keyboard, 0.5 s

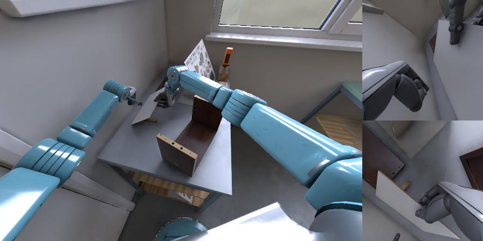R -131 420 517, -86 45 23, 43 89 -11, 0, tips 15 37 124, 22 49 122, 6 50 121. L -270 436 528, -21 96 19, -2 18 -98, 0, tips 21 -44 80, 17 -46 124, 6 -44 74. Base. Head -16 48. Camera 1293, 0 74 67, 100 0 0

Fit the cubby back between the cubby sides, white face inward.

R> d44 r64 s20 i5 q15 l2
